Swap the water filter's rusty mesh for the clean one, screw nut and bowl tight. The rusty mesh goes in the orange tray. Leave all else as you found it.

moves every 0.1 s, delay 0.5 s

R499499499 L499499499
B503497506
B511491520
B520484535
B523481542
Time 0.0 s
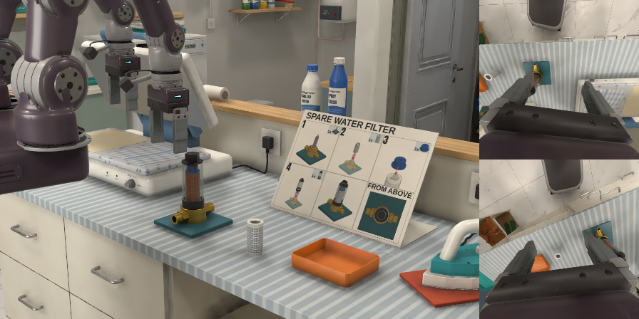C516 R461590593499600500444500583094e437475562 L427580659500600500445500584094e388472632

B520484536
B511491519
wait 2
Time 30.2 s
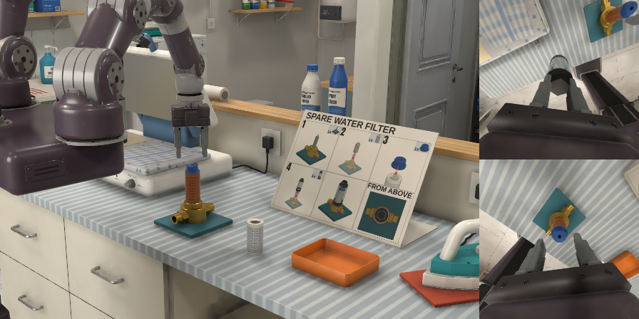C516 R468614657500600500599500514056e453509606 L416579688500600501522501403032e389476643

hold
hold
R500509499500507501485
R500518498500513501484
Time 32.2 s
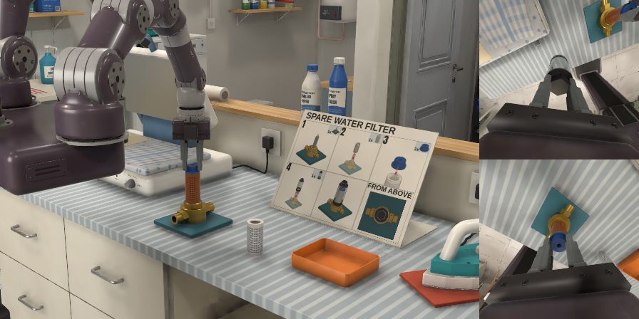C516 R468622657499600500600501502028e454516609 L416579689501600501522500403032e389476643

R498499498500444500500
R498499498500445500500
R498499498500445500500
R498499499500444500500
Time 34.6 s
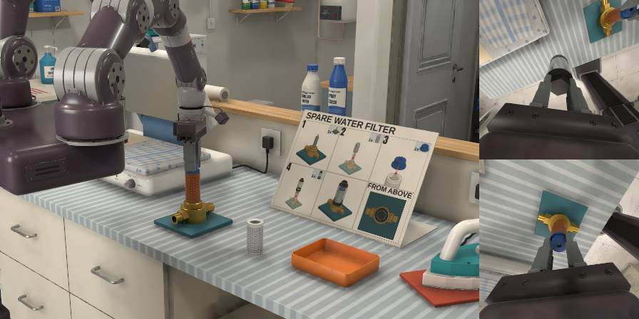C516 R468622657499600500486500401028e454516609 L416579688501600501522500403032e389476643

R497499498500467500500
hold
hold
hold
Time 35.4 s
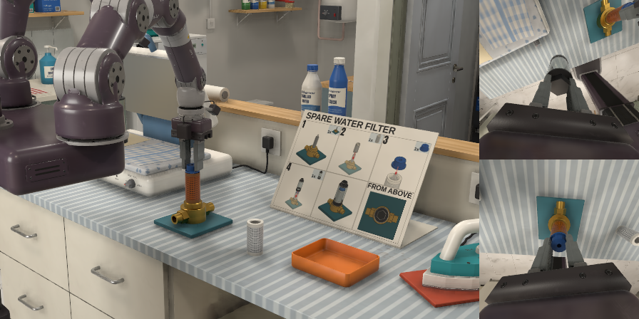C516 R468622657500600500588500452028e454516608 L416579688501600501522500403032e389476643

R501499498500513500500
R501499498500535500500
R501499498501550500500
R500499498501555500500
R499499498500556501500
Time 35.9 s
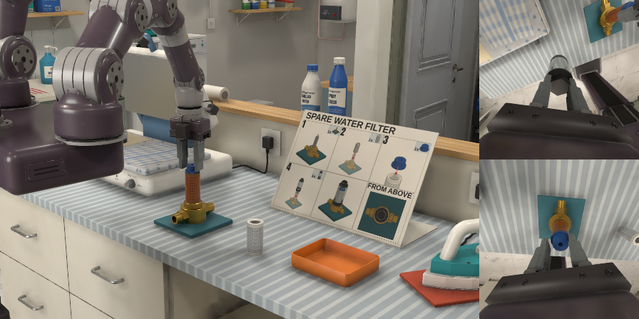C516 R467622657500600500588500453037e454516609 L415579688501600501522500403032e389476643

R499499499500556501500
R500499499500556500500
R500499499500555500500
R500499498500555500500
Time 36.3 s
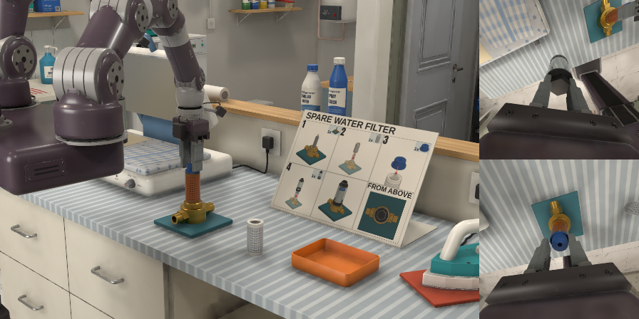C516 R468622657500600500559500419037e454516608 L416579689501600500522500403032e389476643

R500499498500556500500
R500499498500556500500
R500499499500556501500
R500499499500556501500
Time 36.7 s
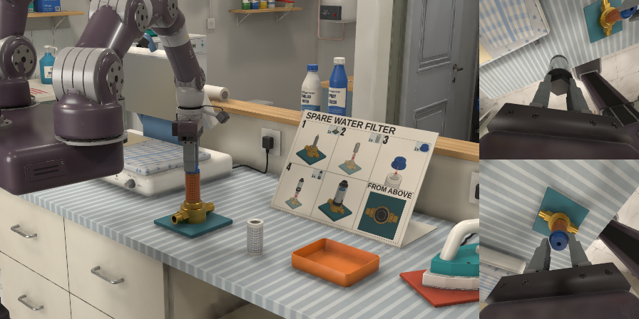C516 R468622657499600500469500405037e454516608 L416579689501600500522500403032e389476643

R500499498500555500500
R500499498500555500500
R499499499500556500500
R500499499500556500500
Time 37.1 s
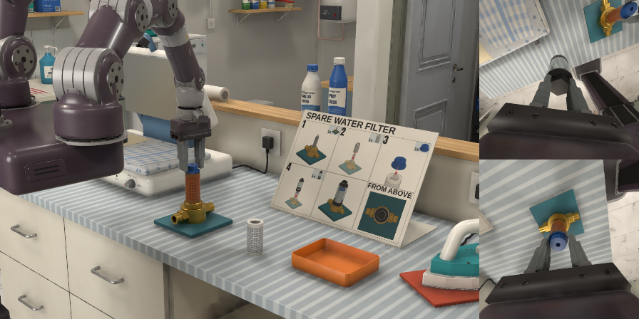C516 R468622657500600500413500450037e454516608 L416579689501600500522500403032e389476643

R500499498501556500500
R500499498501556500500
R500499498500555501500
R500499499500555501500
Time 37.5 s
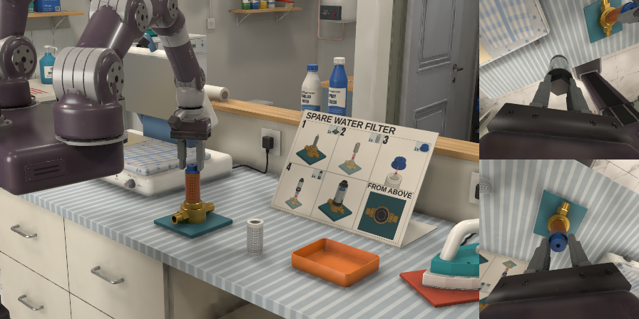C516 R468622657499600500405499530037e454516608 L416579689501600500522500403032e389476643

R500499499500556500500
R500499499500547500500
R499499498501529500500
R499499498501514500500
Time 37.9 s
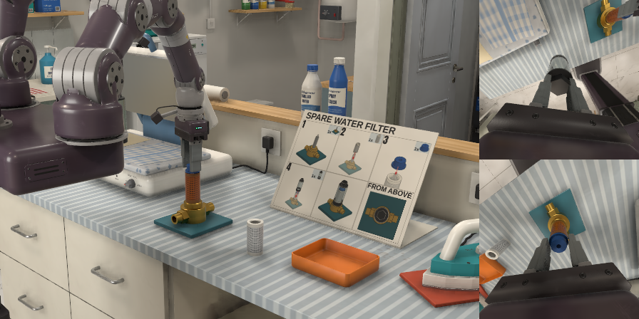C516 R468622657500600500459500591037e454516608 L416579689501600500522500403032e389476643

R500499498500505500500
hold
hold
R500499499500500500463
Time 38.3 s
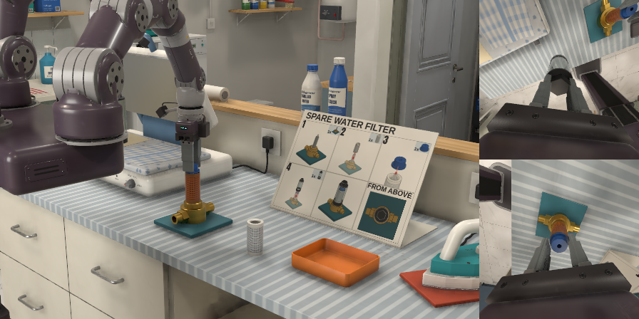C516 R468622657499600500541500591037e454516608 L416579689501600500522500403032e389476643

hold
hold
hold
R499499498500488500500
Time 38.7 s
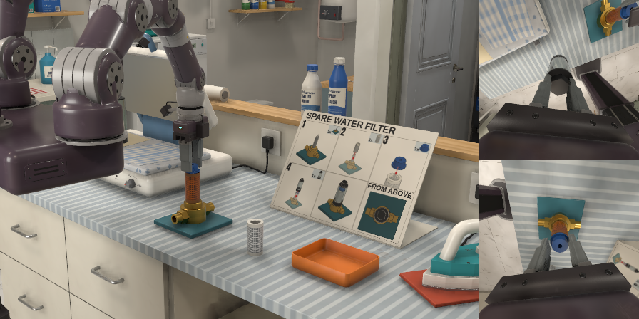C516 R468622657499600500548500588037e454516608 L416579689501600501522500403032e389476643

R499499498500467500500
R499499498500453500500
R499499498501449500500
R499499499501448500500
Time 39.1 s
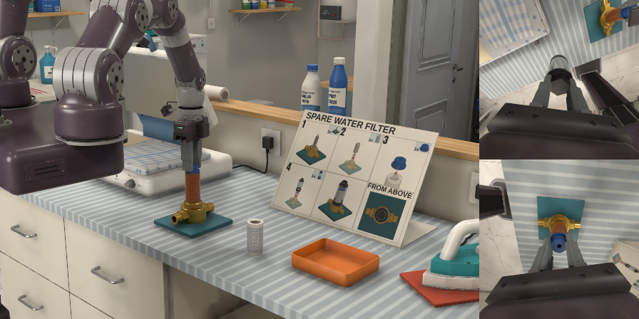C516 R468622657499600500548500588028e454516608 L416579689501600500522500403032e389476643

R499499499500448500500
R499499499501448500500
R499499499501447500500
R499499500500447500500
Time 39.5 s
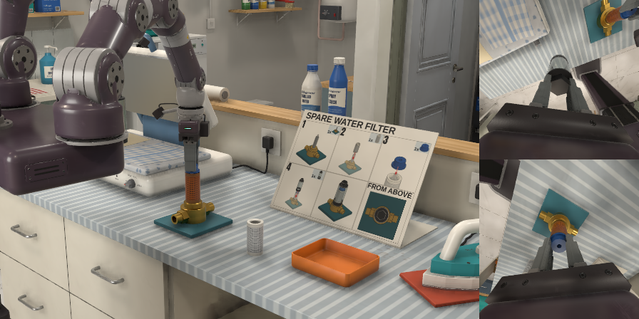C516 R468622657499600500498500600028e454516608 L416579689501600501522500403032e389476643

R499499500501448500500
R499499500501448500500
R498499500500448500500
R498499500501448500500
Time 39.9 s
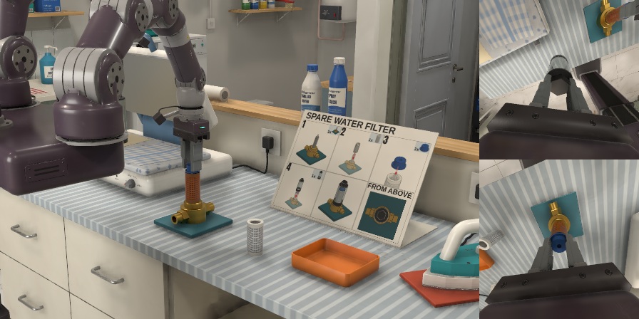C516 R468622656499600500428499570028e454516608 L416579688501600501522500403032e389476643

R498499500501448500500
R497499500500448500500
R497499500500448500500
R497499500501447500500
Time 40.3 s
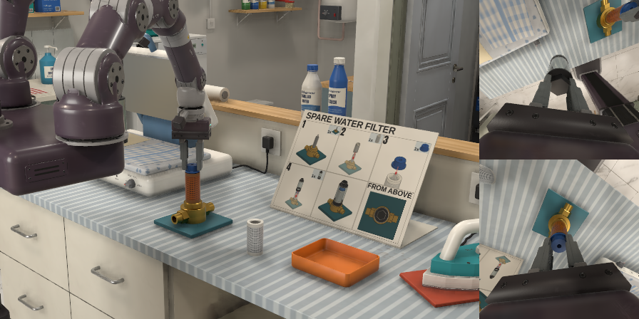C516 R468622656499600500400499498028e454516608 L416579688501600501522500403032e389476643

R497499500501447500500
R496499499501448500500e500498503 Le501502501
R496499499501448500500
R496499499501448500500
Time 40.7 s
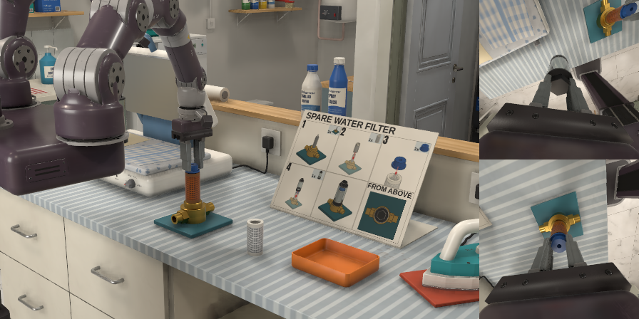C516 R469622656499600500430499428028e454516608 L416579688501600501522500403032e389476643

R496499499500448500500
R496499498500448500500
R496499498500448500500
R497499498500459500500
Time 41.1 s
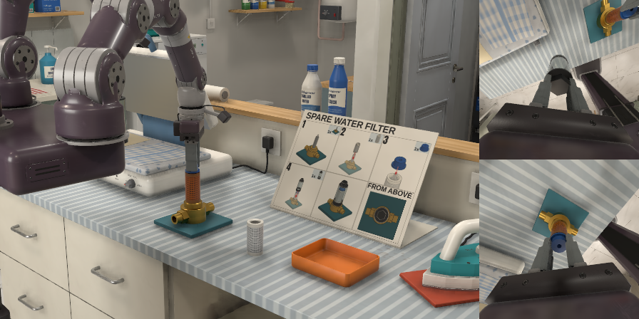C516 R469622657499600500501500400028e454515609 L416579688500600500522500403032e389476643

R497499498500480500500
hold
hold
R497499497500500500510
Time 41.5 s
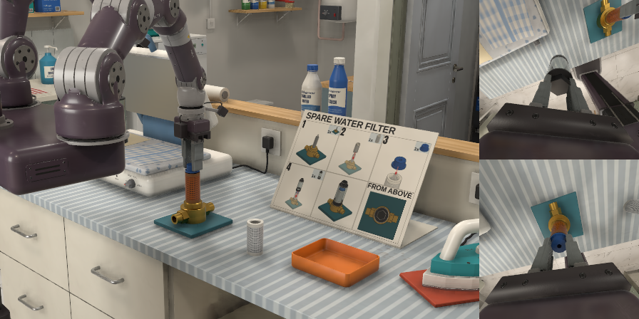C516 R469622657500600500572500430028e454515609 L416579688501600501522500403032e389476642

R497499497500500500509
hold
hold
R501499499500504500500
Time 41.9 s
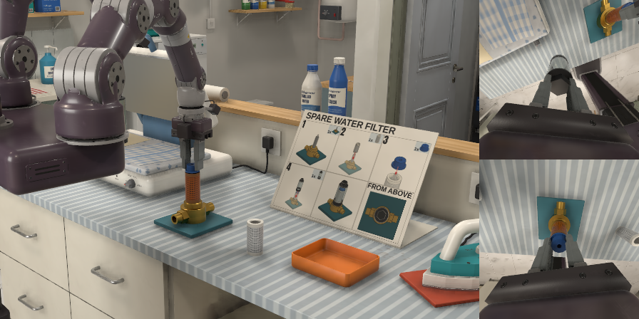C516 R469622657500600500588501452028e454515609 L416579689501600501522500403032e389476642

R501499499500524501500
R500499499500545501500
R500499498500554500500
R500499498500555500500
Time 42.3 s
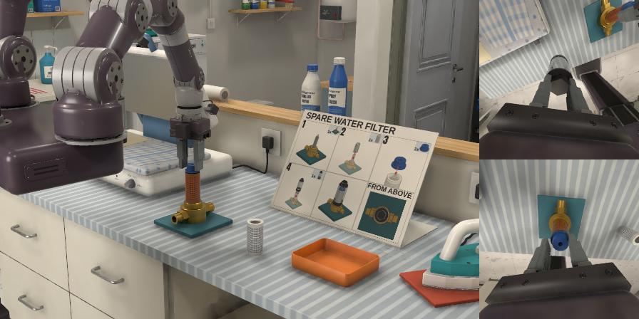C516 R467622657500600500588500453037e454515609 L415579688501600501522500403032e389476643

R499499498500556500500
R500499499500556500500
R500499499500555500500
R500499498500555500500
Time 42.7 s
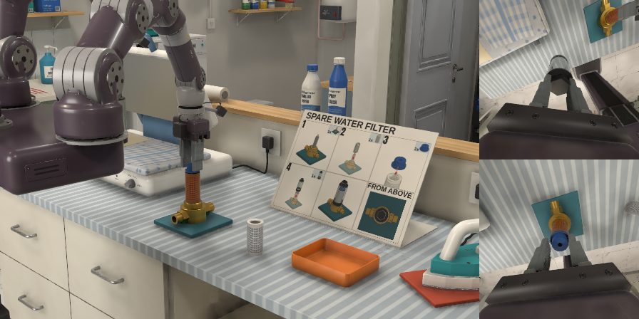C516 R468622657499600500550501413037e454515609 L416579689501600500522500403032e389476643

R500499498500556500500
R500499499500556500500
R500499499500556500500
R500499498500556500500
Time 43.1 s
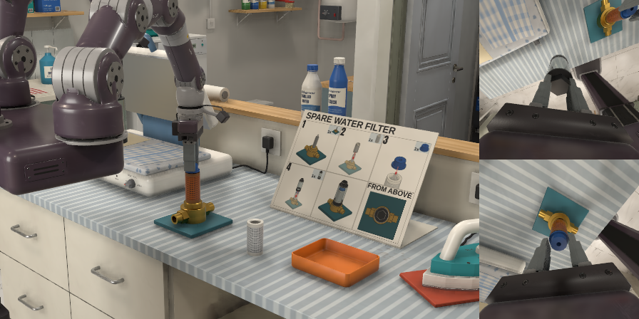C516 R468622657499600500479500402037e454515609 L416579689501600501522500403032e389476643

R500499498500556500500
R499499499500555501500
R499499499500555501500
R500499498500556500500
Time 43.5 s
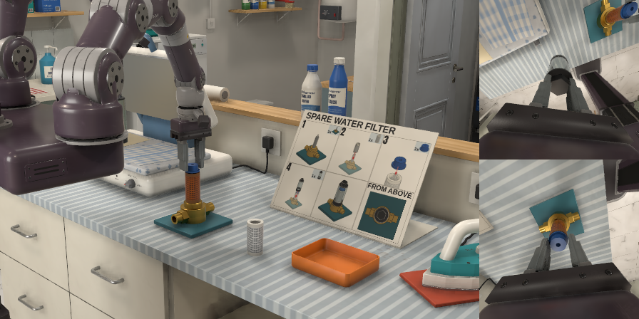C516 R468622657499600500414500450037e454515609 L416579689501600500522500403032e389476643

R500499498500556500500
R500499498501556500500
R500499498501556500500
R500499498500555500500
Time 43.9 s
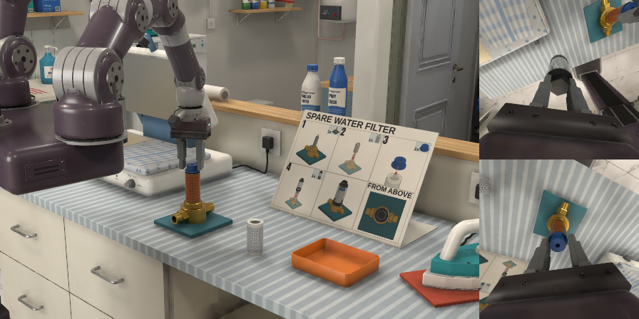C516 R468622657499600500405499530037e454515609 L416579689501600500522500403032e389476643

R500499499500555500500
R500499499500553500500
R499499498500538500500
R499499498501522500500
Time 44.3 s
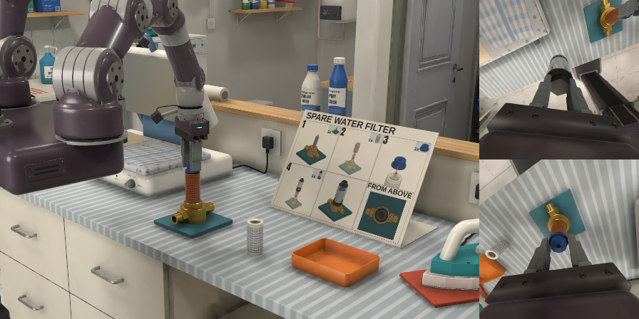C516 R468622657499600500469499595037e454515608 L416579689501600500522500403032e389476643

R500499499501510500500
hold
hold
R500499498500499500463
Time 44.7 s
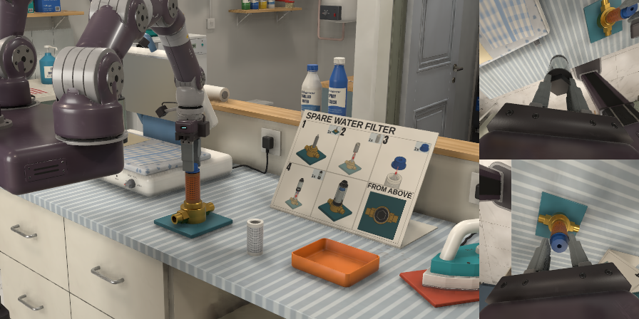C516 R468622657500600500536500593037e454515609 L416579689501600500522500403032e389476643

hold
hold
hold
R499499498500496500500
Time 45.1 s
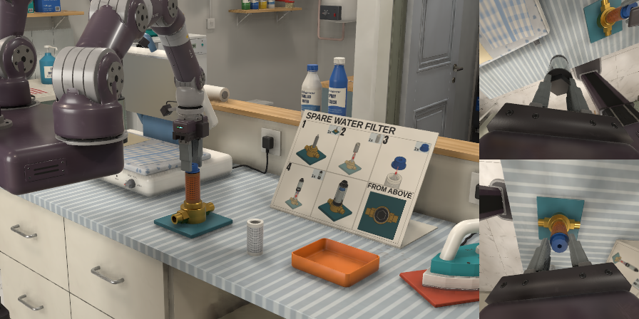C516 R468622657500600500548500588037e454515609 L416579689501600501522500403032e389476643

R499499498500478500500
R499499498500459500500
R499499498500450500500
R500499498500448500500
R500499499500448500500
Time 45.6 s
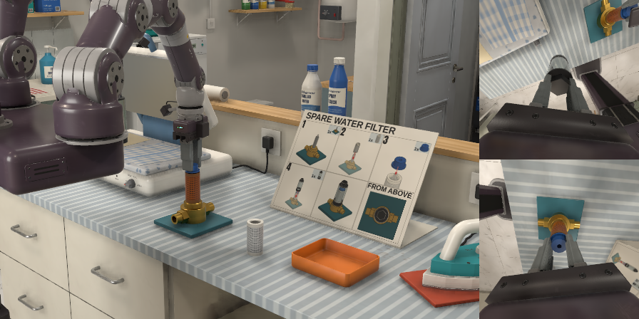C516 R468622657500600500548500588028e454515608 L416579689501600500522500403032e389476643

R500499499500448500500
R500499499500447500500
R499499500500447499500
R499499500500448499500
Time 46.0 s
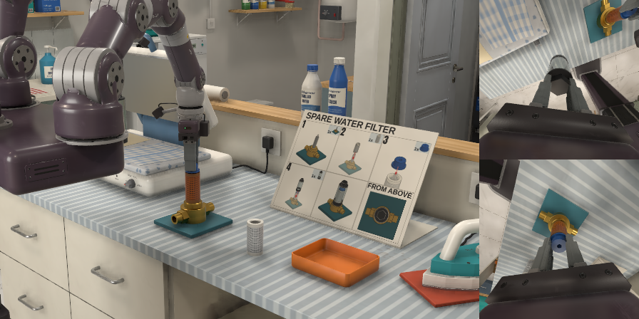C516 R468622657499600500489500599028e454515608 L416579688501600501522500403032e389476643

R499499500500448500500
R499499500500448500500
R498499500501448499500
R498499500501448500500
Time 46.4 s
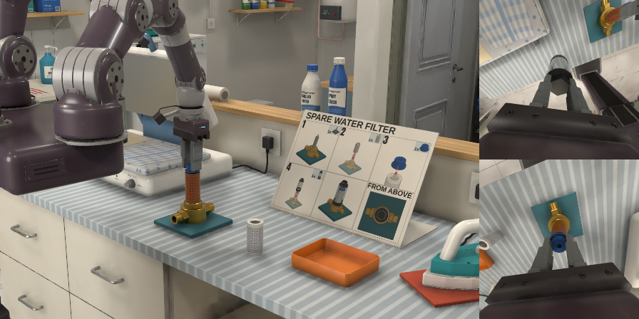C516 R468622656499600500422499562028e454515608 L416579688501600501522500403032e389476643

R498499500500447500500
R497499500500447499500
R497499500501448500500
R497499500501448500500
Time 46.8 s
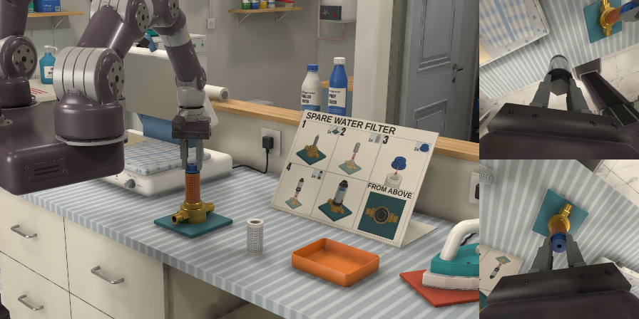C516 R468622656499600500400499499028e454515608 L416579688501600501522500403032e389476643

R496499500500448500500
R496499499500448500500
R496499499501447500500
R496499499500447500500
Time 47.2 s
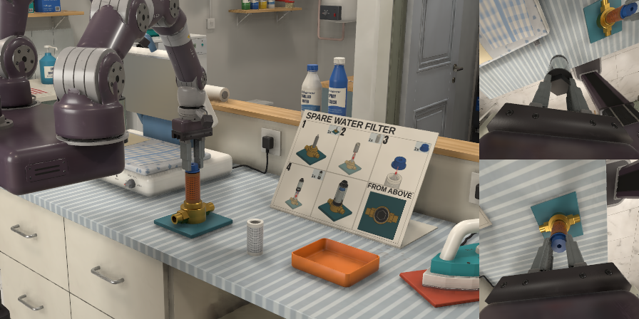C516 R469622656499600500431499428028e454515608 L416579688501600501522500403032e389476643

R496499498500448500500
R496499498500448500500
R496499498500451500500
R496499497500469500500
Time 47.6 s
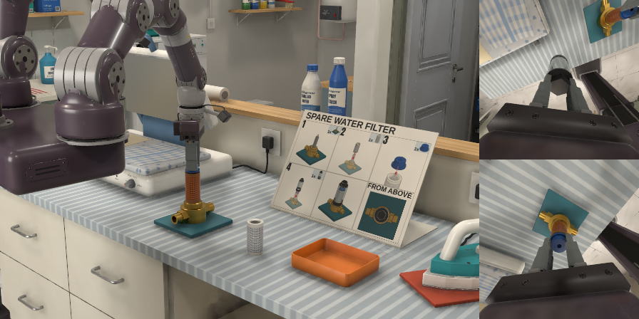C516 R469622657500600500501500400028e454515608 L416579688501600501522500403032e389476643

R497499497
hold
hold
R497499497500500501510
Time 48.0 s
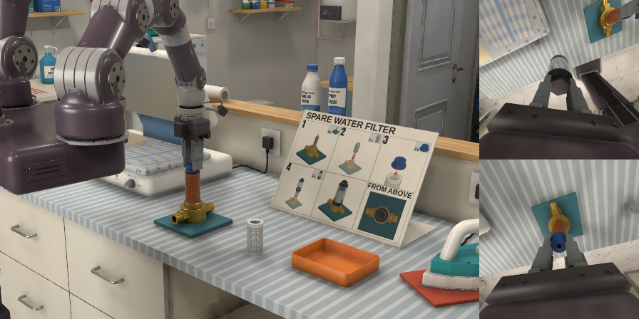C516 R469622657500600500572500430028e454515608 L416579689501600501522500403032e389476642

R497499497500500501509
hold
hold
R501500499500513500500
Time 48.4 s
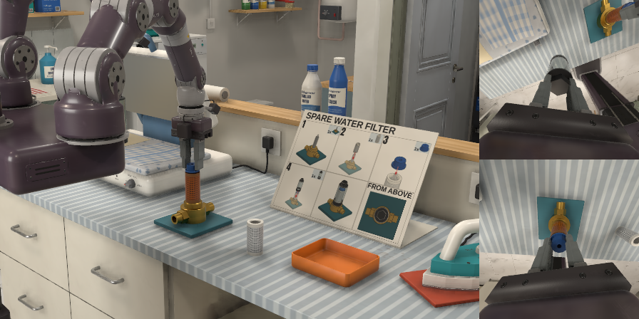C516 R469622657500600500588500453028e454515608 L416579689501600500522500403032e389476642

R501500499500534500500
R500499499500549500500
R500498499500554500500
R499499498500555500500
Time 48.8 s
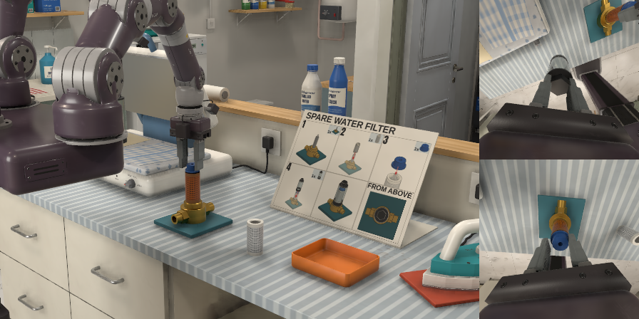C516 R467621657499600500588501453037e454515608 L415579688501600501522500403032e389476643

R499499498500555500500
R500499498500554500500
R501499499500554500500
R500499499500554500500
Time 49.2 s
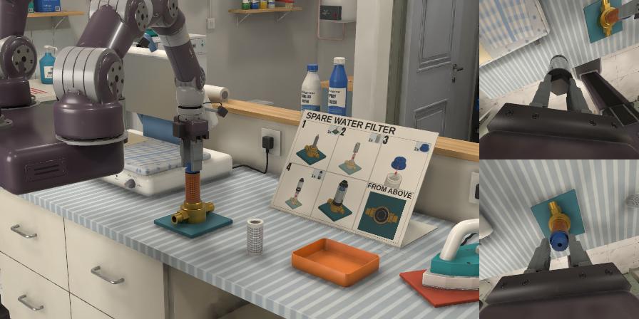C516 R468622657499600500552501414037e454515608 L416579689501600500522500403032e389476643

R500499498500554500500
R500499498500554500500
R500499498500554500500
R499499499501555500500
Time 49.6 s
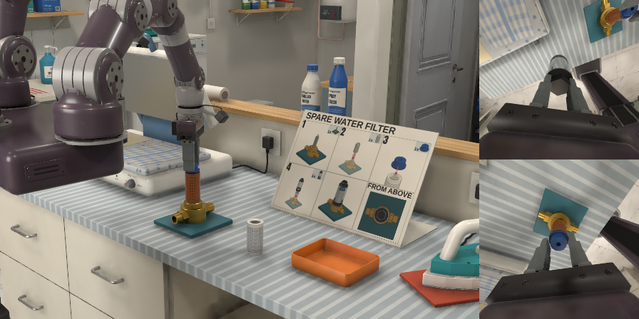C516 R468622657499600500473500404037e454515608 L416579689501600500522500403032e389476643

R499499499501555500500
R500499498500554501500
R500499498500554501500
R500499498500554500500
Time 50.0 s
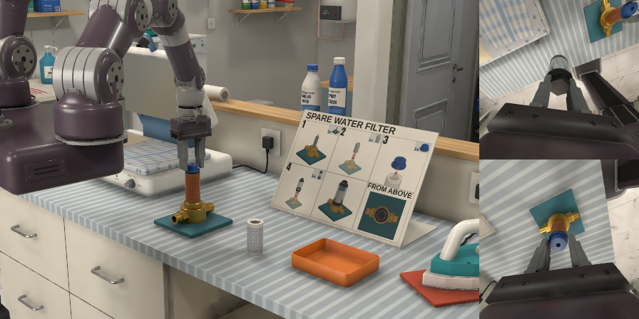C516 R468622657500600500411500454037e454515608 L416579689501600500522500403032e389476643

R500499499500554500500
R500499499500554500500
R500499498501554500500
R500499498501545500500
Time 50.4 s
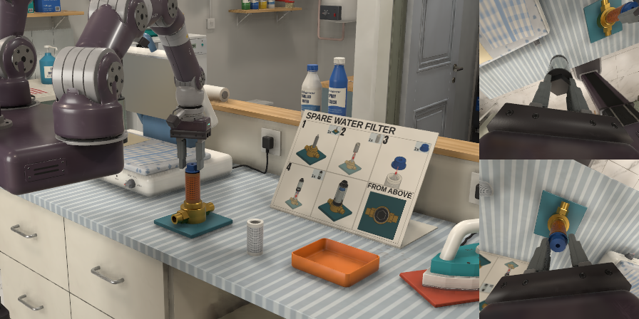C516 R468622657499600500406499533037e454515608 L416579689501600500522500403032e389476643

R500499498500529500500
R500499499500515500500
hold
hold
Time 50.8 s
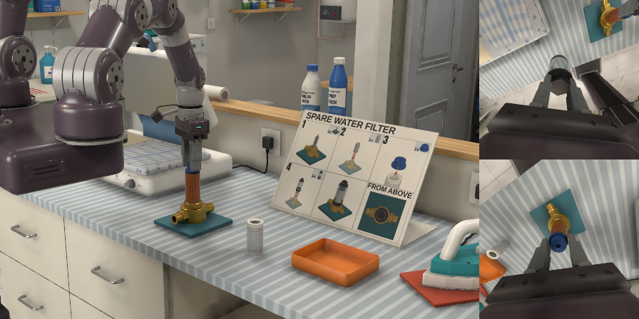C516 R468622657500600500459500591037e454516608 L416579689501600500522500403032e389476643

R499499498
R499499498500500500463
hold
hold
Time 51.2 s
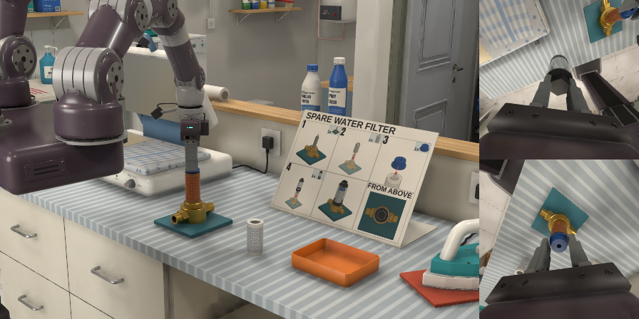C516 R468621657500600500497500600037e454516608 L416579689501600501522500403032e389476643

hold
R500499499501488500500
R500499499500465500500
R500499499500449500500
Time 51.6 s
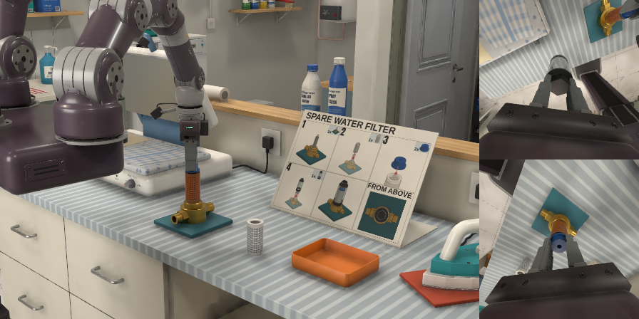C516 R468622657500600500497500600028e454516608 L416579688501600501522500403032e389476643

R500499499500445500500
R500499500500444500500
R500499500500444500500
R499499500500444500500
R499499501500444500500
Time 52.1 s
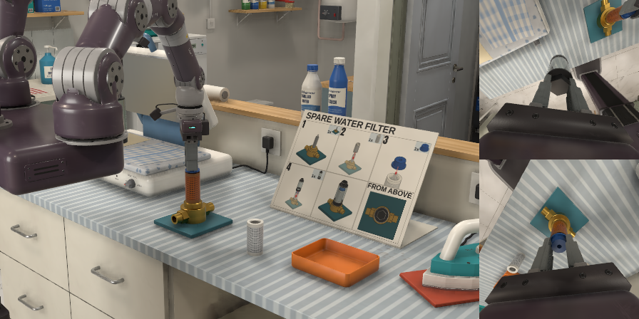C516 R468621657500600500474500597028e454515608 L416579688501600501522500403032e389476643

R499499501500444500500
R498499501500444500500
R498499501501444500500
R497498501501444500500
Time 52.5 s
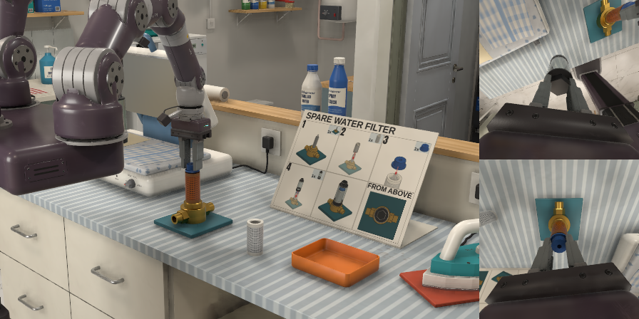C516 R468621656499600500411500546028e454515608 L416579688501600501522500403032e389476643

R497498501500444500500
R496498500500444500500
R496497500501444500500
R496497500500443500500
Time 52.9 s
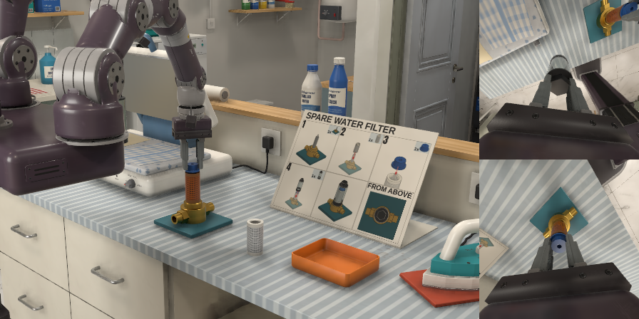C516 R469621656499600500406499465028e454516608 L416579688501600501522500403032e389476643

R496496499500443500500
R496496499501444500500e501496502 Le501502501
R496496498500444500500
R496495498500444500500
